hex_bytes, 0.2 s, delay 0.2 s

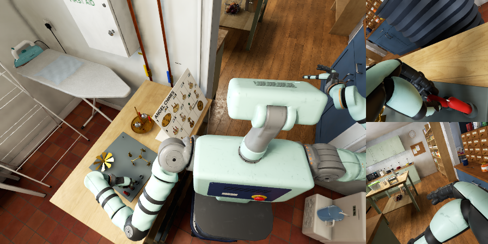R 535 570 615, -52 37 77, 82 -3 57, 81, tips 13 -10 103, 18 89 104, 3 90 105. L -341 946 233, 0 100 0, -96 0 -29, 9, tips 12 -25 104, 20 -45 106, 6 -49 105. Base. Camera 1871, -5 83 55, 100 6 0

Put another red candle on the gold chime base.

800800800800800800000800800800800800800800800800800800800800800800FFF8008008007F8814801800800800800800800
